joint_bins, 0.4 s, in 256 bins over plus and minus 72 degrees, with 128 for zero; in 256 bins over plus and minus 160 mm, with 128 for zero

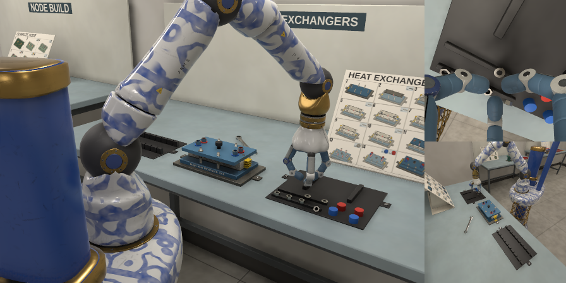R joints 57 32 10 99 -6 49 68, 371 -359 53, 0 1 -100, -39 -92 -1, 17, tips 0 -16 133, 14 8 133, -15 8 133. Torso joints 503. Base. Camera -546 -354 496, 91 24 -35, 25 -97 -1

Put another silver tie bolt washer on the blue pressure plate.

132 132 130 127 125 125 128 30 128 128 128 128 128 128 128 128 128 128 128 128 128
